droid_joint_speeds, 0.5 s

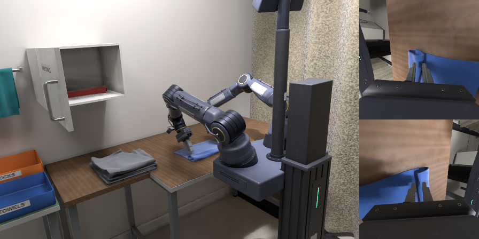R joints 3 73 18 60 -29 90 -66, 483 -123 45, -58 -2 -81, -81 -2 58, 16. L joints 3 73 17 62 -26 88 -63, 477 106 45, -59 -2 -81, 81 2 -59, 16. Torso joints 538. Base. Camera -726 942 665, 81 -52 -28, -55 -83 -6

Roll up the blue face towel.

[0.02, -0.39, 0.03, 0.65, -0.20, -0.66, 0.25, 0.75, -0.04, -0.40, -0.02, 0.65, -0.18, -0.68, 0.23, 0.77, 0.000, 0.000, 0.000, 0.000]
